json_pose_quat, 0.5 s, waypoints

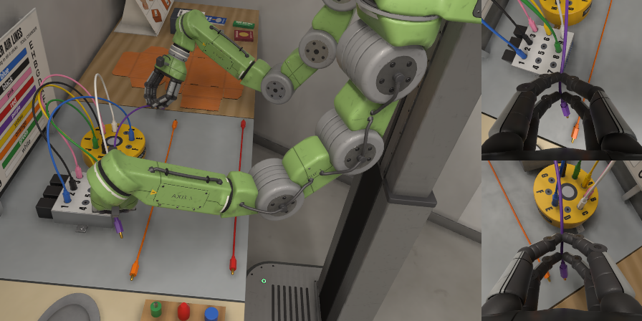R 560 -230 106, 37 44 -82, 88 -44 17, 0, tips 18 -5 148, 18 7 148, -18 7 148, -18 -8 148. L 564 200 119, 24 -53 -81, -95 -29 -9, 0, tips 18 3 147, 18 -7 148, -18 -8 148, -18 7 148. Base. Camera 306 867 839, -2 -76 -64, -99 -5 9
{"right": {"position": [0.560, -0.230, 0.106], "rotation": [0.084, -0.798, -0.521, -0.289], "gripper": 0.000, "thumb": [0.018, -0.005, 0.148], "index": [0.018, 0.007, 0.148], "middle": [-0.018, 0.007, 0.148], "ring": [-0.018, -0.008, 0.148]}, "left": {"position": [0.564, 0.200, 0.119], "rotation": [0.143, 0.757, -0.577, 0.270], "gripper": 0.000, "thumb": [0.018, 0.003, 0.147], "index": [0.018, -0.007, 0.148], "middle": [-0.018, -0.008, 0.148], "ring": [-0.018, 0.007, 0.148]}, "base": [0.000, 0.000, 0.000]}

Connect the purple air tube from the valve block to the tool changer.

{"right": {"position": [0.564, -0.211, 0.134], "rotation": [0.125, -0.799, -0.408, -0.425], "thumb": [0.018, 0.018, 0.134], "index": [0.018, -0.024, 0.128], "middle": [-0.018, -0.024, 0.129], "ring": [-0.018, 0.024, 0.129]}, "left": {"position": [0.601, 0.185, 0.138], "rotation": [0.214, 0.726, -0.521, 0.396], "thumb": [0.018, -0.019, 0.135], "index": [0.018, 0.024, 0.128], "middle": [-0.018, 0.024, 0.128], "ring": [-0.018, -0.025, 0.129]}}
